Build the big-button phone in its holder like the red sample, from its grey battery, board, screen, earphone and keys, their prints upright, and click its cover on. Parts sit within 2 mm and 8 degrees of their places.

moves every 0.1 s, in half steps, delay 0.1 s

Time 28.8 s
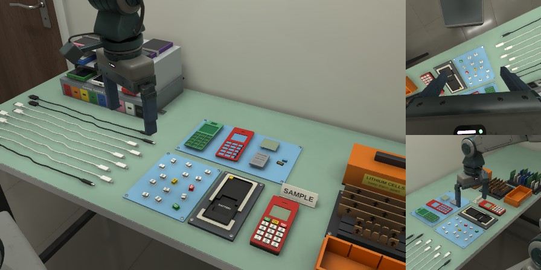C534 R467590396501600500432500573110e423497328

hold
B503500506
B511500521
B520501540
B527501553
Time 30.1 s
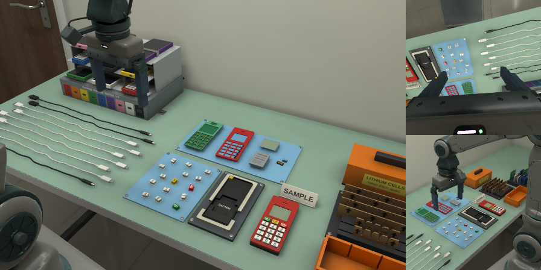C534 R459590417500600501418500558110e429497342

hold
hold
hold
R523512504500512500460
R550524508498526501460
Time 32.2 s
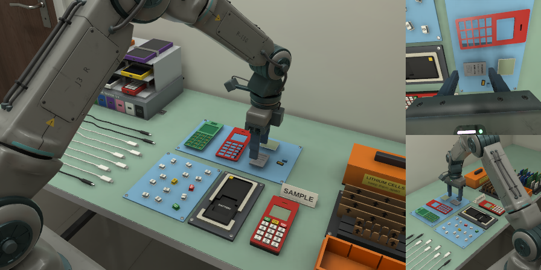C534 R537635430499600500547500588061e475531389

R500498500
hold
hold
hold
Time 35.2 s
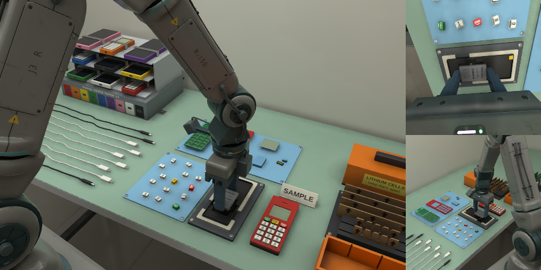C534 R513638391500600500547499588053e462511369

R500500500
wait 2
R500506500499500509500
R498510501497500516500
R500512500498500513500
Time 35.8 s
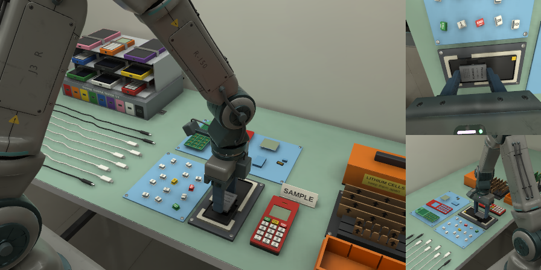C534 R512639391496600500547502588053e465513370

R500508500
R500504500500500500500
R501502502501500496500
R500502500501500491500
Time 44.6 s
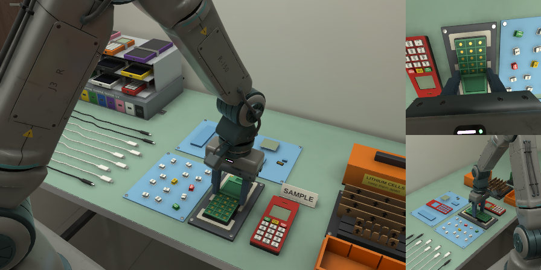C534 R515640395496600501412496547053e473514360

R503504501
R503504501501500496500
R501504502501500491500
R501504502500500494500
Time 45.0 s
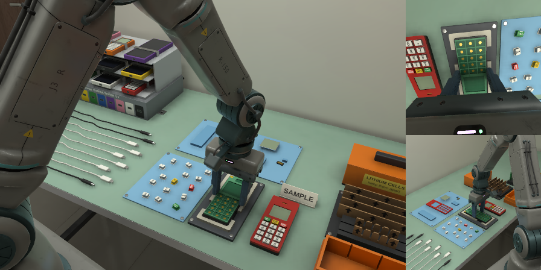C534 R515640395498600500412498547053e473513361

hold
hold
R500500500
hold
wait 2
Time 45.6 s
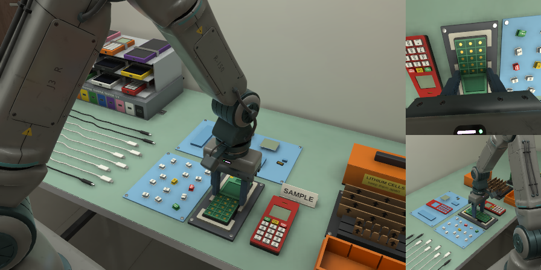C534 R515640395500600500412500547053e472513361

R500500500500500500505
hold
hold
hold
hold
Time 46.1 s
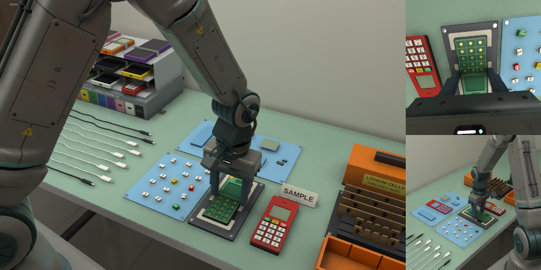C534 R515640395500600500412500547058e472513361

hold
hold
hold
R501500502
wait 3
R500500500500500500493
hold
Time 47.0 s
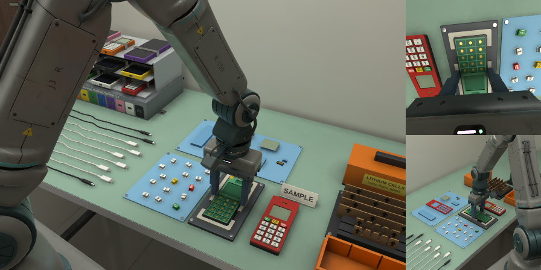C534 R515640395500600500412500547051e472513361

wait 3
R499502498
R499502496
hold
R499502498500500500507
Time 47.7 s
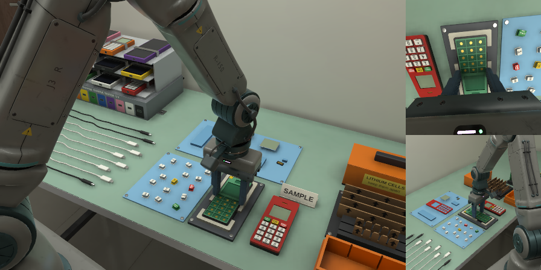C534 R515640395500600500412500547051e472513361

hold
hold
hold
hold
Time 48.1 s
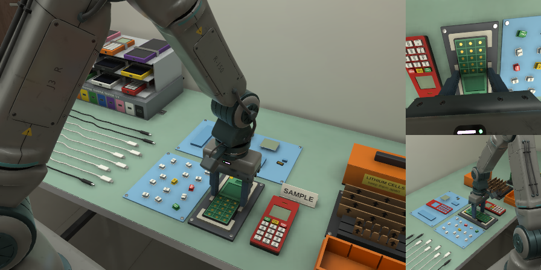C534 R515640395500600500412500547058e472513361

hold
R500500500500500500493
hold
hold
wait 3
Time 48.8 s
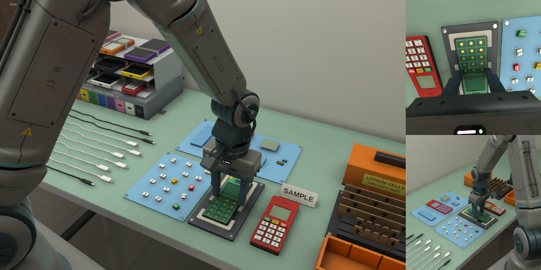C534 R515640395500600500412500547051e472513361

R499502498
hold
R499502498500500500507
hold
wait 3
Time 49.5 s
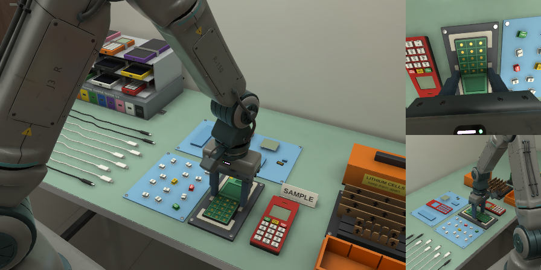C534 R515641395500600500412500547058e472513361

hold
R500500500500500500493
hold
hold
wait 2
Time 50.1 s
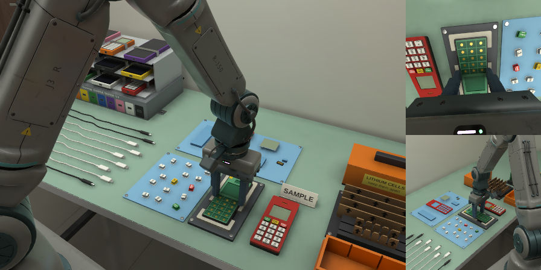C534 R515640394500600500412500547051e472513361

R499502498
hold
hold
R500502500501500502507
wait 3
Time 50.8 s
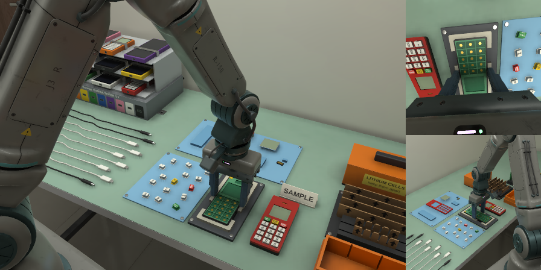C534 R515641394500600501412499547058e472513361

hold
hold
R499492498
R501484502500500500494
R512478521
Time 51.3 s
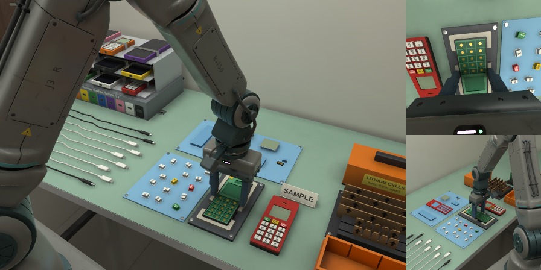C534 R515639394500600501412499547052e471512360

R526478544
R540488570
R552496590
R557500598
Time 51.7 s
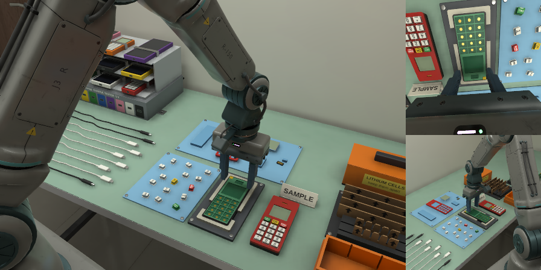C534 R523636408499600500412499547052e475517367

R557502598
R557502598
R557502598
R557504598
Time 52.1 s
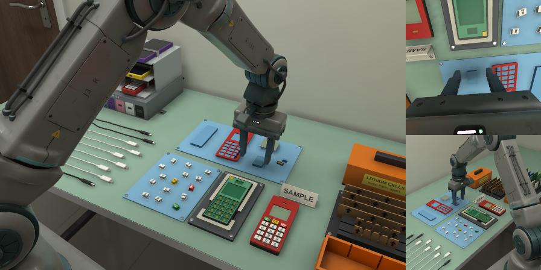C534 R536636430499600500412499547052e483530379

R554508595
R543516576
R530520553
R516512526
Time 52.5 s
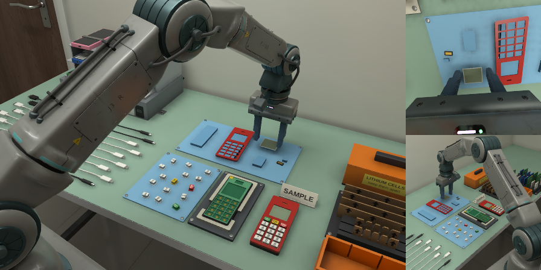C534 R545639446499600500412499547052e489545389

R505504509
hold
hold
hold
R501506497
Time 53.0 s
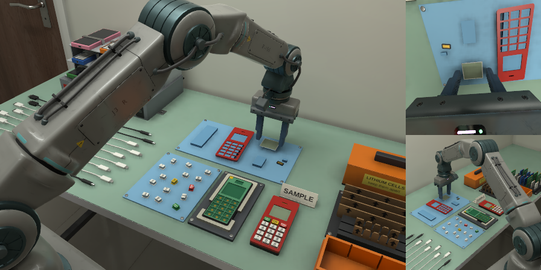C534 R546640448500600501412499547052e490546390

R501512497
R502512499
R500508500
R500504500
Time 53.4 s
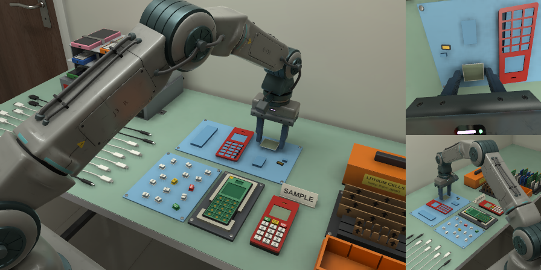C534 R546642447500600501412499547052e490547390

hold
R500500500500500500489
hold
hold
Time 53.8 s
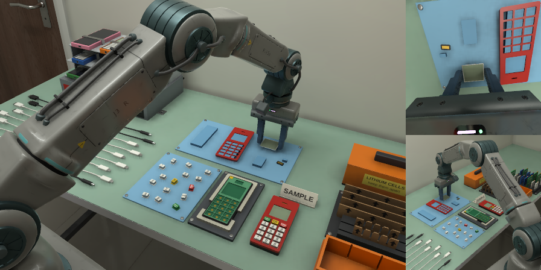C534 R546642447500600501412499547043e490547390

hold
R500492500
R499480496
R487468477
R472462453
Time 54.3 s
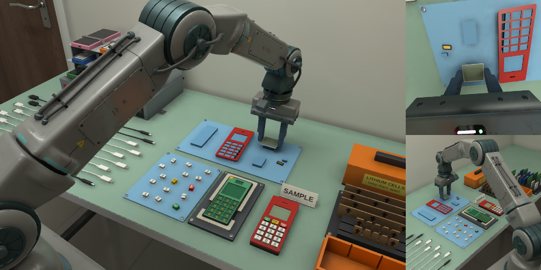C534 R545638445500600501412499547043e489544388

R455472423
R443488402
R438498393498500501500
R435500392
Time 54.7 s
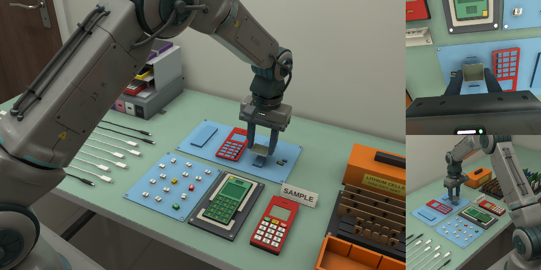C534 R533635426500600501412500547043e481526376

R435504392
R438510395
R450518416
R466524442
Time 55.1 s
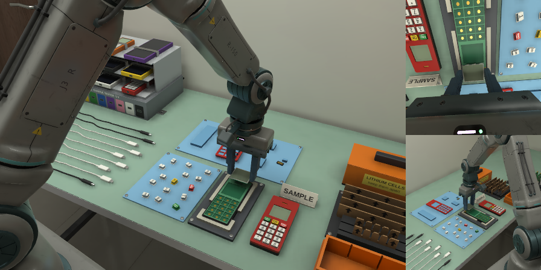C534 R520637404500600501412500547043e474515365

R483518472
R495506491
hold
hold
hold
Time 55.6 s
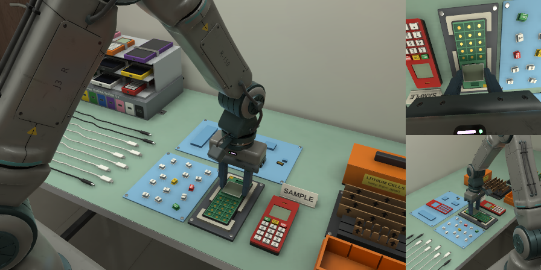C534 R518639401500600500412500547043e473515364

R500502500
R500504500
R500504500
R500504500
hold
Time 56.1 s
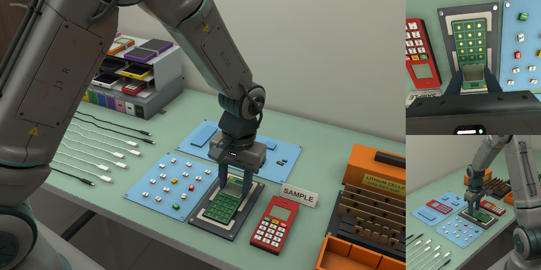C534 R518640401500600500412500547043e474515365

hold
hold
R500500500500500500505
hold
hold
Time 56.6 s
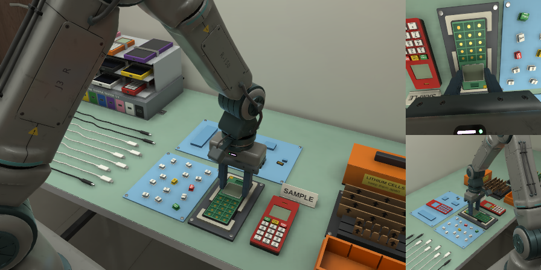C534 R518640401500600500412500547048e474515365

hold
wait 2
R500494500
R503486503500500500478
R520478520500502500500
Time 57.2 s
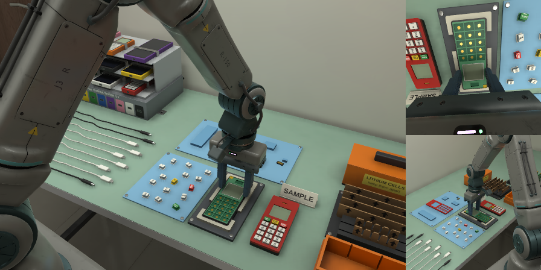C534 R519639401500600500412500547034e473515364

R542478540500506500500
R569488562500510500500
R588498579500512500500
R595508587500514500500
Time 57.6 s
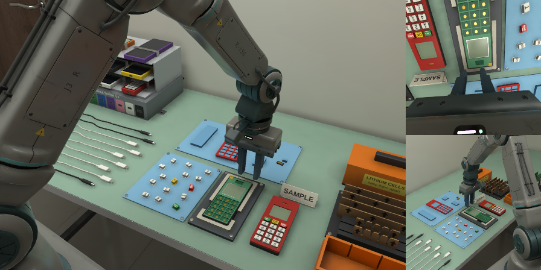C534 R532636413499600500415500553026e480522371

R592512584500514500500
R573518567501510497500
R551522547501506497500
R525514523
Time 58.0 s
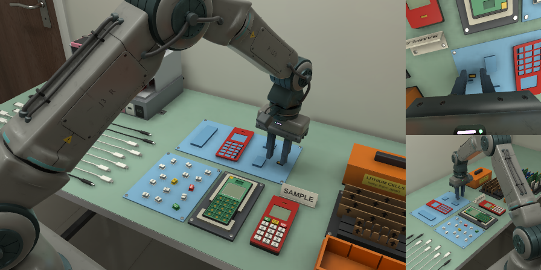C534 R548639428500600500420500559026e489537380

R508504505
hold
R500500500
R500502500500502500500
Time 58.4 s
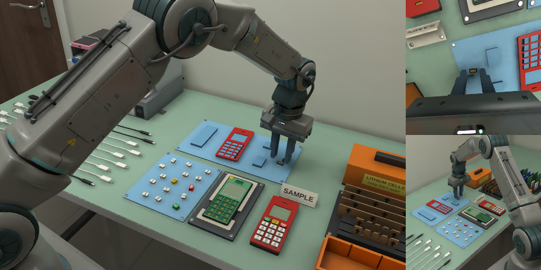C534 R549640429500600500420500560026e490538381

hold
R500500500500500500500
R500502500
R500512500
R499520498500498500500
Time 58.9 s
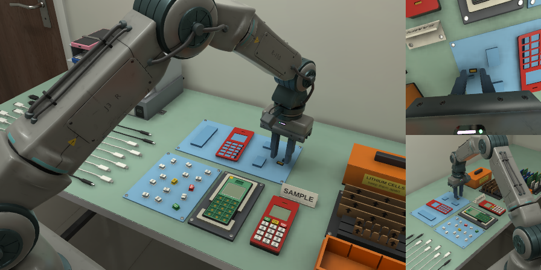C534 R549640429500600500420500560026e490539381

R499520498
R500512500
hold
hold
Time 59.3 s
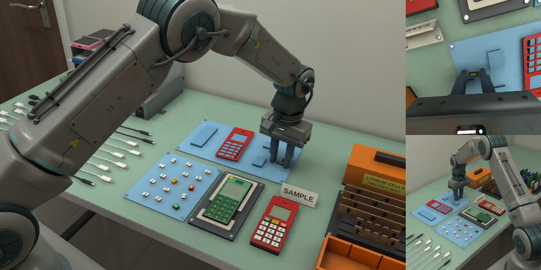C534 R549644429500600500420500559026e491540382

R502502499500500500489
hold
hold
hold
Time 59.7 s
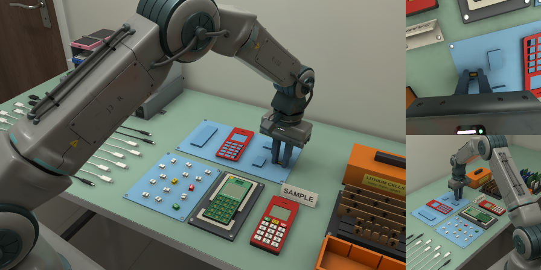C534 R549644429500600500420500559017e491540382

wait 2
R500492500
R497480499
R483460487500498500500
R462448471500494500500
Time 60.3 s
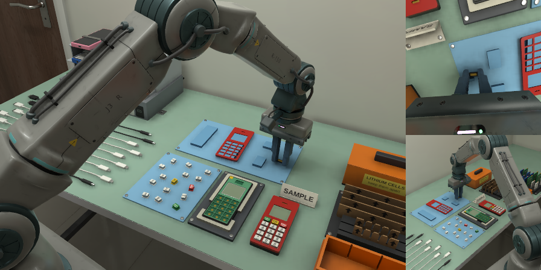C534 R548639428500600500419500559017e489536380

R439462450500490500500
R422488437500488500500
R414504433500486500500
R415510437501488502500
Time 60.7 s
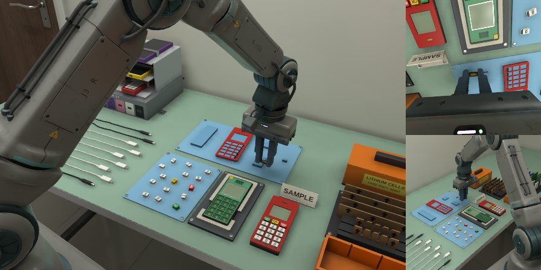C534 R532635415501600500414500552017e479522371

R432518448501490502500
R455524463498494501500
R479516482498496501500
R494504496
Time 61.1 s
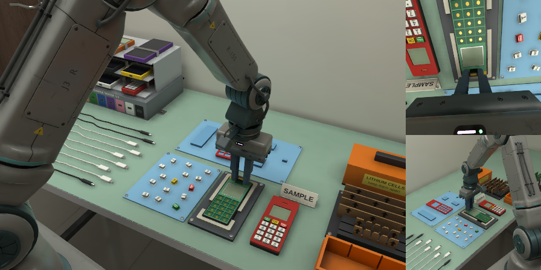C534 R522639407500600500412500547017e475517368

R499500498
hold
hold
R500502500
R502504499
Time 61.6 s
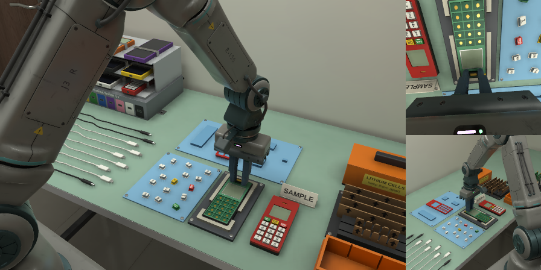C534 R522639407500600500412500547017e475517368

R500506500
R500504500
hold
hold
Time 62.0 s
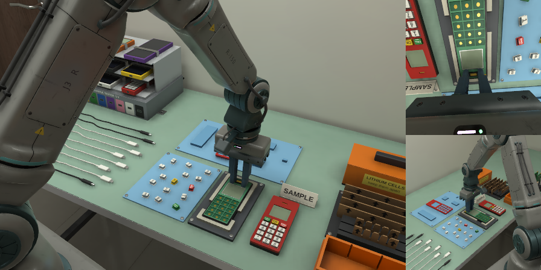C534 R522640407500600500412500547017e476518368

hold
R500500500500502500505
hold
hold
hold
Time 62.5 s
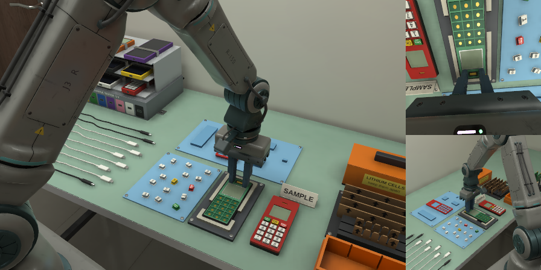C534 R522640407500600500412500548022e476518368

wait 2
R500492500
R497484497500500500495
R477480489500504500500
R451480477500510500500
R423486464500516500500
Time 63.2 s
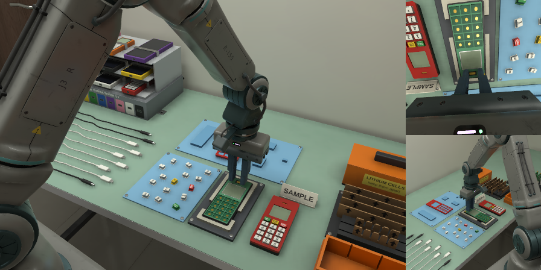C534 R518637406500600500413500549017e471514366

R400494453500520500500
R390504449500520500500
R392510450498520501500
R415520460498518501500
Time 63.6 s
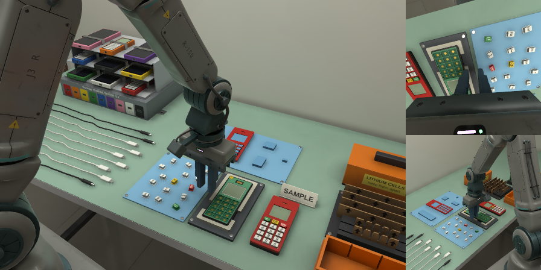C534 R497637396500600500421500561017e457506361

R443524472500512500500
R471518485501506502500
hold
hold
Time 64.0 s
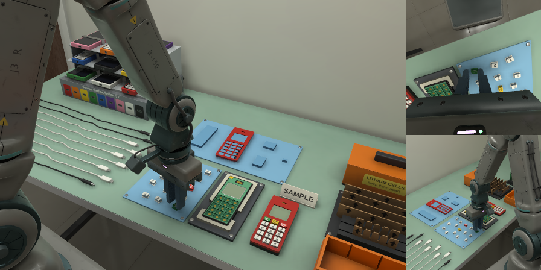C534 R486640391500600501426500568017e455505360

hold
R499504503500498500500
R499510503
R498512501
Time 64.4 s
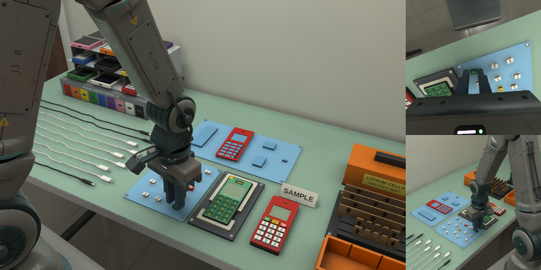C534 R486641391500600500426500567017e456506361

R500510500
R500506500
hold
hold
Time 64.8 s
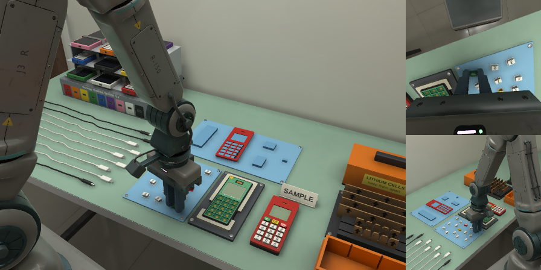C534 R486643391500600500426500567017e457506362

R500500500500500500493
hold
hold
hold
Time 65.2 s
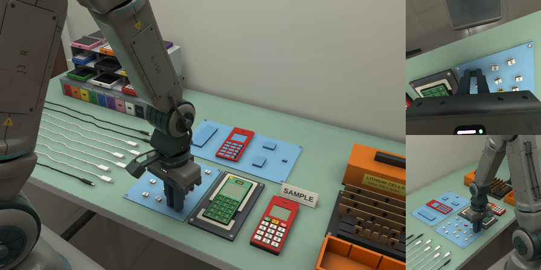C534 R486643391500600500426500567012e457506362

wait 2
R500490500
R504480501500498500500
R525464504500492500500
R550458509500486500500
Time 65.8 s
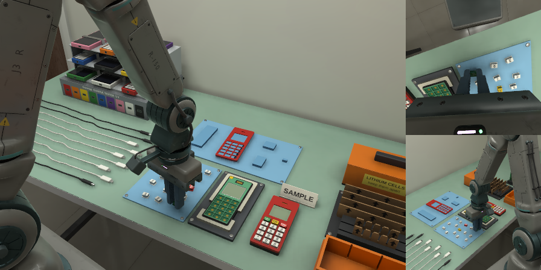C534 R488639391500600500424500565012e455505360

R582474515500478500500
R600498517500472500500
R589516517500476500500
R562520512500484500500
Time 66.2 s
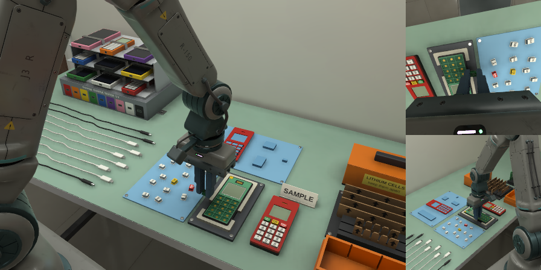C534 R507637395500600500414500551012e464509360

R529512504500492500500
hold
hold
R500500500
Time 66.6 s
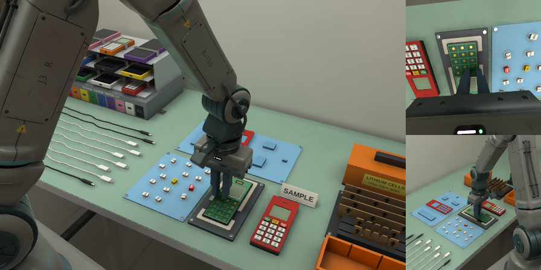C534 R510638395499600500412499547012e468511361

hold
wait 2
R500502500
R500504500
R500508500
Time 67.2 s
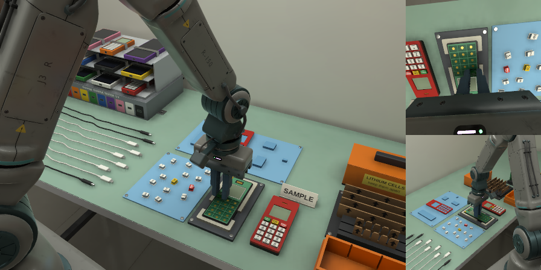C534 R510638395500600500412500548012e468511361

R498508501
R498506501
hold
hold
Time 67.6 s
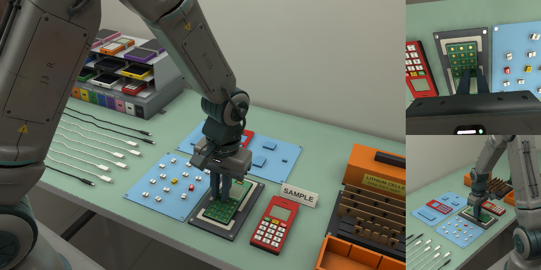C534 R510640395500600500412500548012e469511362

R500500500500500500505
hold
hold
hold
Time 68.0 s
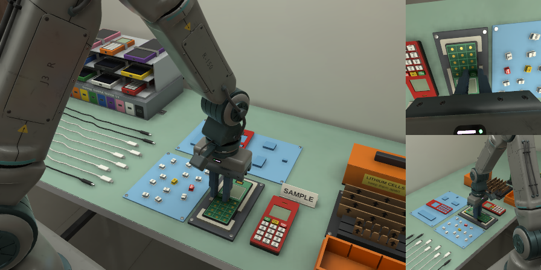C534 R510640395500600500412500548017e469511362

R500492500
R500484500500496500500
R494482500500480500500
R484482502500458500500
R474488505500432500500
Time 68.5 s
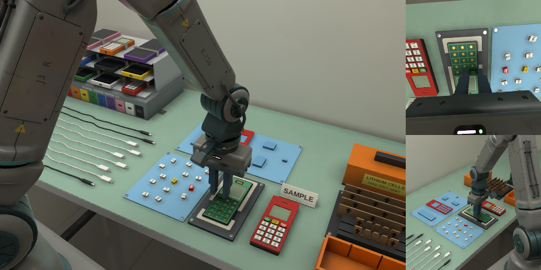C534 R509637395500600500408500538017e466510360

R468496505502414499500
R466500506502406499500
R464500507500404500500
R463500505500402500500
